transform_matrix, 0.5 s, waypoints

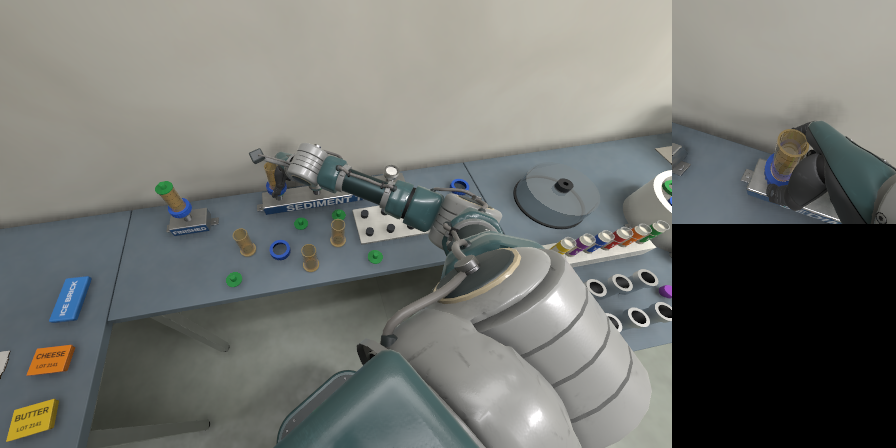R 617 -237 95, 23 37 -90, 85 -52 0, 46, tips 16 13 124, 24 73 125, 6 76 125, -10 40 65, -21 39 58. Base. Head -38 58. Camera 108 -48 708, 42 -33 -85, -62 -78 0
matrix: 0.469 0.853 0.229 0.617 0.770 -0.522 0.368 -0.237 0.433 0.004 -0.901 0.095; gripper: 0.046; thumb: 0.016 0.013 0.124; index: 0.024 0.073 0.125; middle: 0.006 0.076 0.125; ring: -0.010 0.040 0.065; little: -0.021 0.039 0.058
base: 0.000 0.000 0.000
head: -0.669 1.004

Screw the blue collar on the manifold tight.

matrix: 0.895 -0.142 0.424 0.615 -0.132 -0.990 -0.052 -0.242 0.427 -0.009 -0.904 0.095; gripper: 0.031; thumb: 0.015 0.029 0.122; index: 0.022 0.064 0.124; middle: 0.006 0.065 0.123; ring: -0.010 0.040 0.059; little: -0.021 0.040 0.054
base: 0.000 0.000 -0.001
head: -0.659 0.998
